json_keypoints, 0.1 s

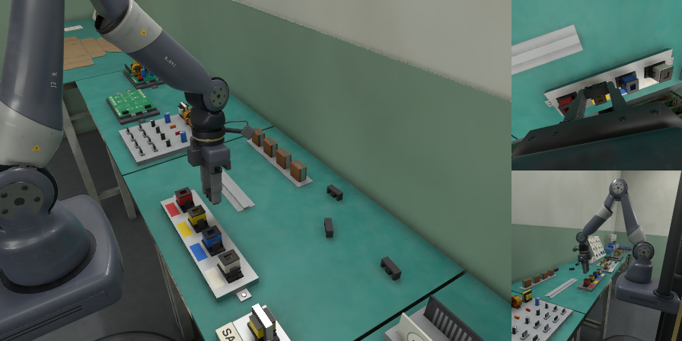R 395 17 87, -14 -14 -98, 1 -99 14, 41. Base. Camera 170 -627 618, 38 72 -58, 87 -49 -5
{"arm": {"points": [412.0, 33.9, 204.2, 395.0, 47.4, 82.2, 395.6, -13.1, 90.8]}, "base": [0.0, 0.0, 0.000]}

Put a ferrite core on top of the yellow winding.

{"arm": {"points": [411.8, 33.8, 206.7, 394.8, 42.6, 85.5, 395.4, -8.5, 92.7]}}
